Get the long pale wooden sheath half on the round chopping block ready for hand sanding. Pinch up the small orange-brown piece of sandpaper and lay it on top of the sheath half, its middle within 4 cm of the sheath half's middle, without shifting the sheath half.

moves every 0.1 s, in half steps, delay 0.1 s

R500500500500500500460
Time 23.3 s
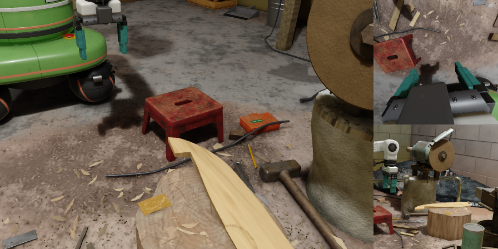C532 R452571444500600500414500448094e430514524

R503500493500500500460
R509502482498500498460
R517508464495500497500
R529512441491502496460
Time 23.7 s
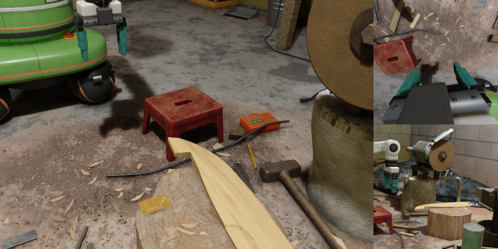C532 R454571441501600499414500448083e430515523

R537516421489502494460
R543518412488502492460e521532432
R546520407488502492466e520530429
R546520405488502492500e515530425
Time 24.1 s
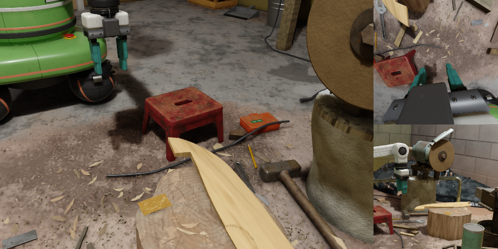C532 R461575425504600491414499449047e433521511

R545520403486502491500e509528427
R546522405486502491500e507526427
R546524407486500491500e506522427
R546526407486500491500e507516427
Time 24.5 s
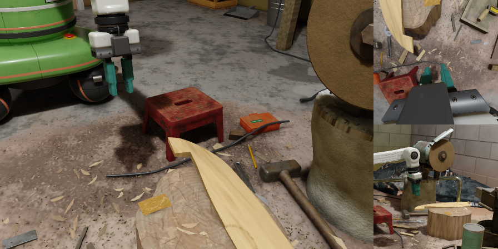C532 R471580404509598482413499451026e436527495

R546526407486502491500e514508430
R546528407486502491500
R546528407486502491500
R546530407486502491500
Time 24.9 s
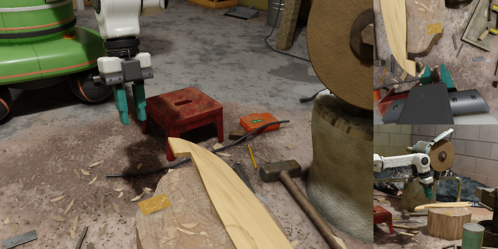C532 R480586385514595473412499452026e439529480

R547534409486502491500
R545538409486502491500
R542538416486502491500
R537538423486500493500
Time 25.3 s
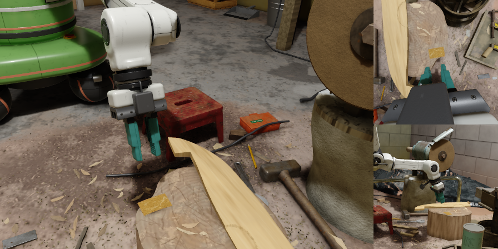C532 R489594365519592465412500453026e448525465

R531532441489500494500
R521522461493500495500
R512510481
R507502493498500498500
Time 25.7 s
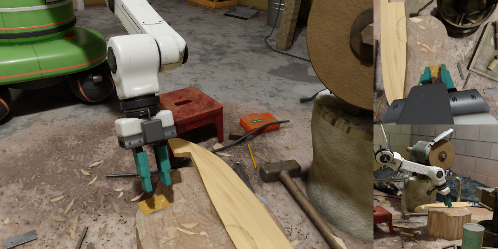C532 R494600355521589459412500453026e453521453

hold
hold
hold
R498512500
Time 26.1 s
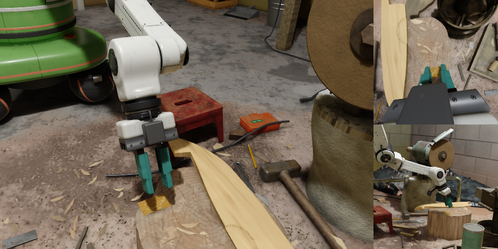C532 R494600354522588458412500453026e453520452

R496524501
R494536501
R496542501
R498536500
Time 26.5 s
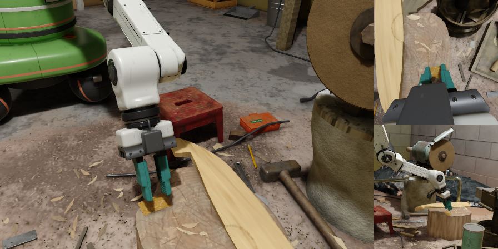C532 R493606354522588458412500453026e453520450

R500522500
hold
R500502500
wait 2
R500504500
R500504500500500500494
hold
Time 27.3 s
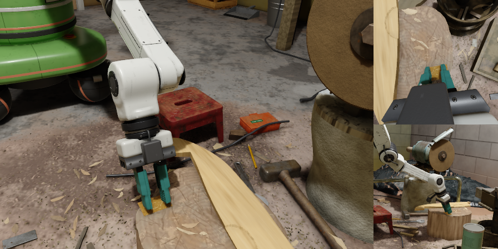C532 R493610354522588458412500453026e452520447

hold
hold
R498506500500500500494
hold
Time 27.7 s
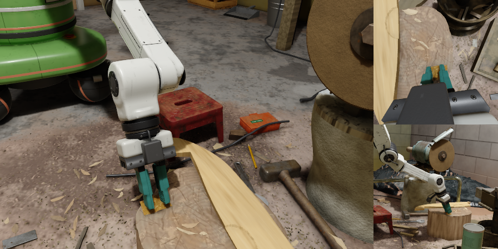C532 R494610354522588458412500453021e452520447

R496506503500500500494
hold
R498506502502500502497
hold
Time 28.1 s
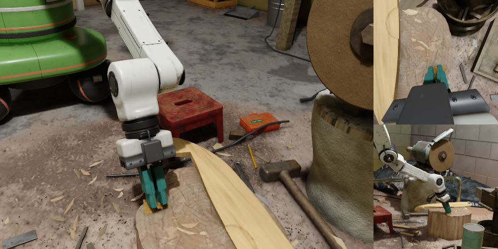C532 R494610354522588458412500453010e452520447

R498506500500502500497
R496506501500500500500
R496504501500500502497
R496494501
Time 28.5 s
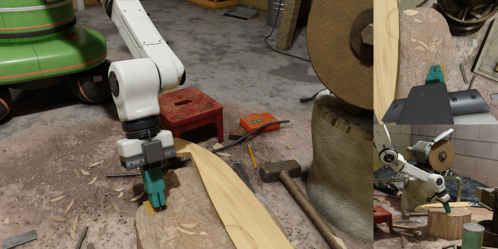C532 R494610354522588458411500453002e452520447

R500480502e497506513
R515462503500500500504
R532452506
R534462505
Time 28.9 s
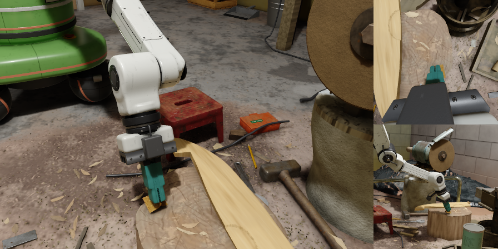C532 R494606354522588458411500454002e452520449

R527478503
R515492501
hold
hold
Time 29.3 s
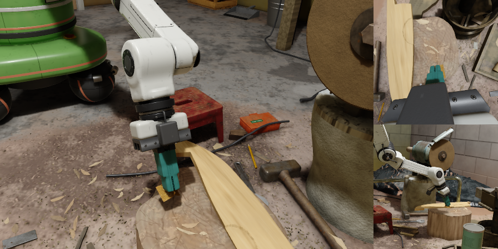C532 R500601355521588458411500454002e456518450

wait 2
R513498502500496498500
R529496504497488496500
R553492510493480493500
R570492514488472490500
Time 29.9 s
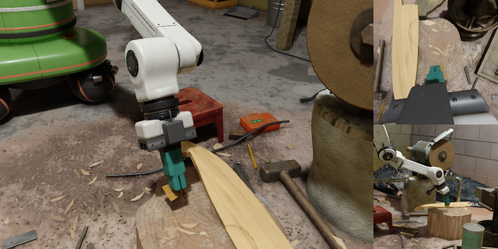C532 R504600356525587458414500449002e456518450

R583490516488468490500
R583496518488466490500
R575510515490472490500
R558526513492480491500
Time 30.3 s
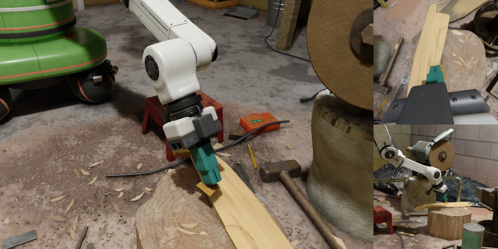C532 R521599359541581458428500431002e458515449

R534528505495488497500
R515520503
R504512501
hold
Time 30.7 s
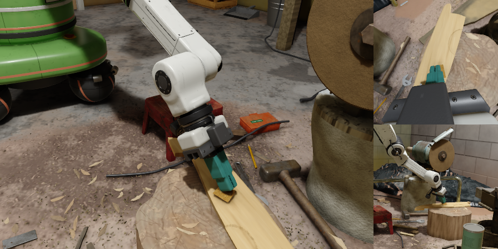C532 R528604360545579459433500425002e460511440

hold
hold
R498500500500500500514
hold
hold
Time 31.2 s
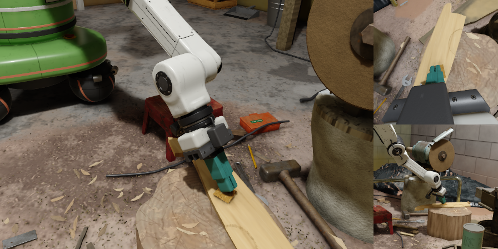C532 R528604360546579459433500426002e460511439

hold
hold
hold
R500492500500500500540
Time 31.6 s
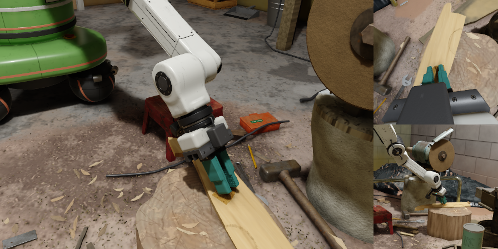C532 R528604360545579459433500426016e460511439

R500480500500500500540
R496460503500500498540e510510551
R490440510500500500540e513512575
R479428519500500500540e505518585
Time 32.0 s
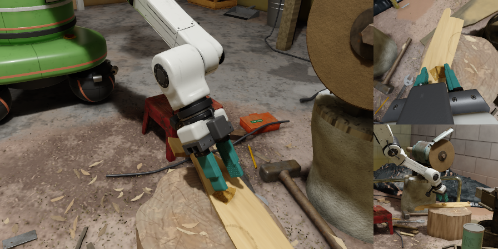C532 R527599360546579459433500426047e461512445

R469426527500500500540e489526586
R463434530500500500538e479528576
R472452524e482520551
R482470514e487512527
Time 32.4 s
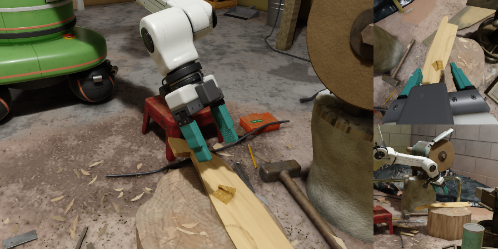C532 R521584366546579459433500425077e459517462

R491486506
hold
hold
hold
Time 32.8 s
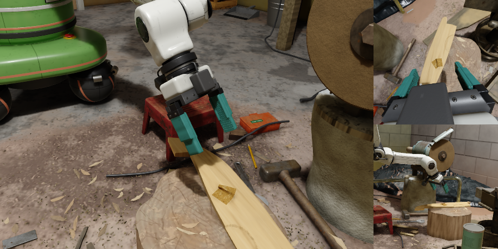C532 R519582367546579459433500425094e458519466

hold
hold
hold
hold
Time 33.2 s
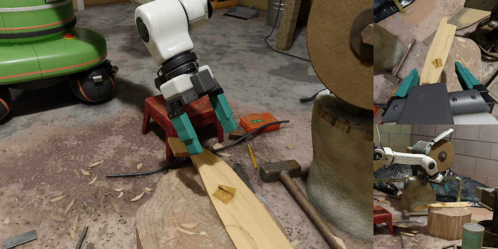C532 R519582367546579459433500425094e458519466

hold
hold
hold
hold
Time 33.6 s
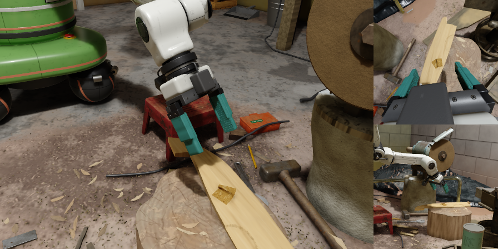C532 R519582367546579459433500425094e458519466

done
